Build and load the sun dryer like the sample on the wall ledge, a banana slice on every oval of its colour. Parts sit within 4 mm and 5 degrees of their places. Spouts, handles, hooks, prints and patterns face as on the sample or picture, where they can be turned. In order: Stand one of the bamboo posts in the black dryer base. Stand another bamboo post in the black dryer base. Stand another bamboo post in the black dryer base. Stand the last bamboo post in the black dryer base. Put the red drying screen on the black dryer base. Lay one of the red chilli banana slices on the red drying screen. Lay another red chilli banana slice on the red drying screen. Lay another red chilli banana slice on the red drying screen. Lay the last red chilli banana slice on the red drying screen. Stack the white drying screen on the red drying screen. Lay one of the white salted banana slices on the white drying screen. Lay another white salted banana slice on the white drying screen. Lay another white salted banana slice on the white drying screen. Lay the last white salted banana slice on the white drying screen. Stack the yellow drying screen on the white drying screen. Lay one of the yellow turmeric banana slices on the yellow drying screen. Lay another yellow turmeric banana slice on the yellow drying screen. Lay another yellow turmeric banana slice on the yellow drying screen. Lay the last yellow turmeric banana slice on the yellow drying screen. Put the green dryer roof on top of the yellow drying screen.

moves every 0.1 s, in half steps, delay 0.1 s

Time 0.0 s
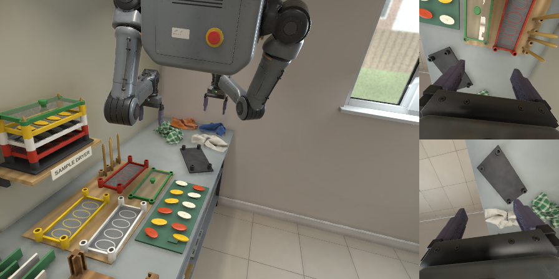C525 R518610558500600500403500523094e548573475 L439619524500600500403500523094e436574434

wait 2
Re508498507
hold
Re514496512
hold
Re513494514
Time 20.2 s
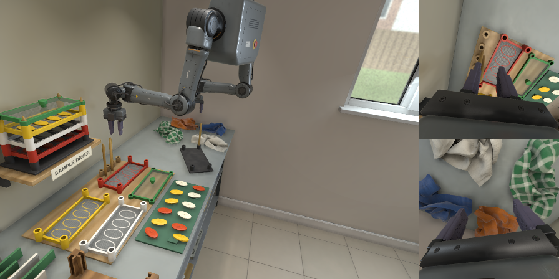C525 R487649660500600500411500455094e562588617 L391641522501600501600499500033e475587510

L486502487498494501500
hold
L500500500
hold
L500504500
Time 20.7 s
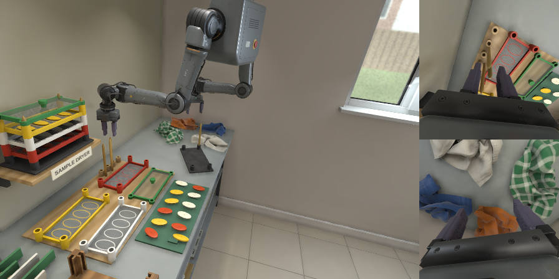C525 R487649660500600500411500455094e562588617 L389641520500600500600500503033e473586510

L500524500
L500548500
L501566502
L500574500
L500566500
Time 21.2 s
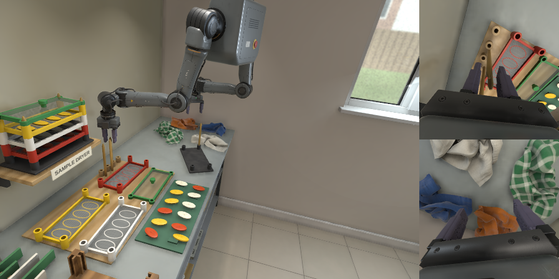C525 R487649660500600500411500455094e562588617 L389655520501600500600499503033e473586521

L501550502
L500538500
L500528500
L500514500
hold
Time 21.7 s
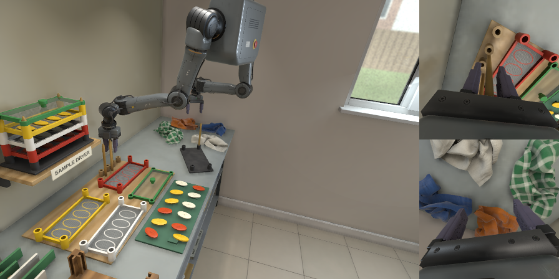C525 R487649660500600500411500455094e562588617 L389665520500600500600500503033e472585526

hold
L500500500500500500466
hold
hold
hold
hold
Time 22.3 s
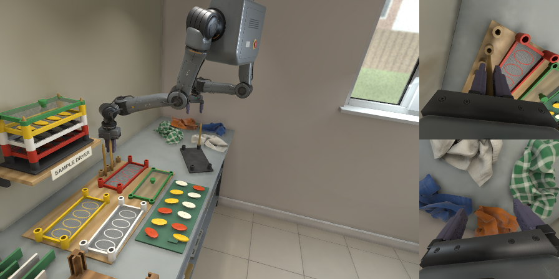C525 R487649660500600500411500455094e562588617 L389665520500600500600500503011e472585526

hold
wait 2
L500470500
L501440502
L515426510500504500500
L535428527500506500500
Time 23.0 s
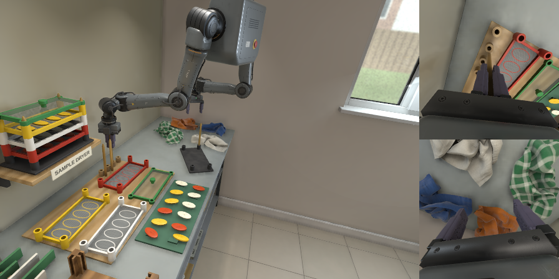C525 R487649660500600500411500455094e562588617 L391651522499600500600501501011e475586521

L562458546500512500500
L579490562501516497500
L587504569501516497500
L586504567500516500500
L585504565500518500500
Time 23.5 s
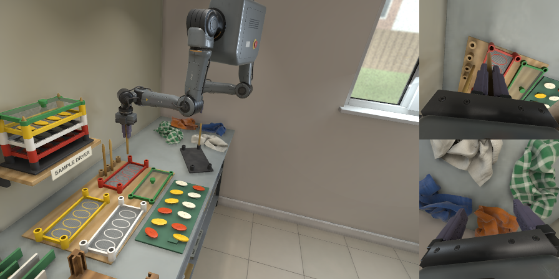C525 R487649660500600500411500455094e562588617 L410649537499600500599501488011e490588511

L584504566502518499500
L582504567502518499500
L584504566500516500500
L585504565499516498500
L585504565501516497500
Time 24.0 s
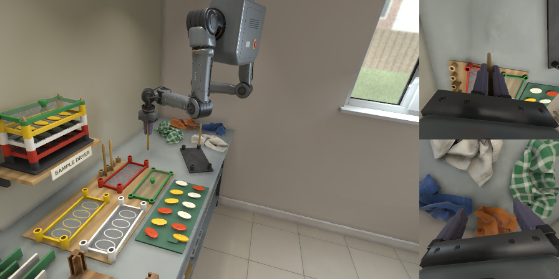C525 R487650660500600500411500455094e562588617 L434650555500600499596500472011e497588503

L584504566502516499500
L582504567500516500500
L582504567500516500500
L584504566502518499500
L585504565502518499500
